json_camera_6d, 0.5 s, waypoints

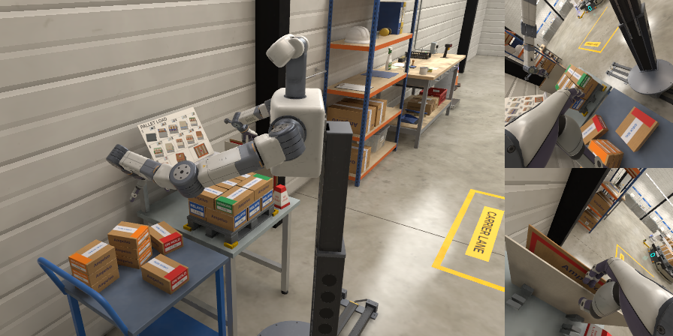R -26 -127 2465, 1 91 41, 58 -34 74, 26, tips 15 26 124, 24 67 125, 7 68 125, -10 40 66, -21 39 60. L -405 110 1638, -8 87 49, -79 24 -56, 96, tips 15 28 114, 21 -121 114, 4 -122 115, -13 -122 112, -28 -118 91. Base. Camera 1202, -1 -91 -41
{"right": {"position": [-0.026, -0.127, 2.465], "rotation": [-0.817, -0.227, 0.530, 0.576, -0.340, 0.744], "gripper": 0.026, "thumb": [0.015, 0.026, 0.124], "index": [0.024, 0.067, 0.125], "middle": [0.007, 0.068, 0.125], "ring": [-0.010, 0.040, 0.066], "little": [-0.021, 0.039, 0.060]}, "left": {"position": [-0.405, 0.110, 1.638], "rotation": [0.608, 0.433, -0.666, -0.790, 0.243, -0.563], "gripper": 0.096, "thumb": [0.015, 0.028, 0.114], "index": [0.021, -0.121, 0.114], "middle": [0.004, -0.122, 0.115], "ring": [-0.013, -0.122, 0.112], "little": [-0.028, -0.118, 0.091]}, "base": [0.000, 0.000, 0.000]}

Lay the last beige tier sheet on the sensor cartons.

{"right": {"position": [-0.026, -0.116, 2.470], "rotation": [-0.818, -0.228, 0.529, 0.576, -0.341, 0.743], "gripper": 0.017, "thumb": [0.015, 0.031, 0.124], "index": [0.024, 0.062, 0.125], "middle": [0.007, 0.063, 0.125], "ring": [-0.010, 0.040, 0.066], "little": [-0.021, 0.039, 0.060]}, "left": {"position": [-0.404, 0.110, 1.637], "rotation": [0.608, 0.433, -0.666, -0.790, 0.243, -0.563], "gripper": 0.096, "thumb": [0.015, 0.027, 0.114], "index": [0.021, -0.121, 0.114], "middle": [0.004, -0.123, 0.115], "ring": [-0.013, -0.122, 0.112], "little": [-0.028, -0.119, 0.091]}, "base": [0.000, 0.000, 0.000]}
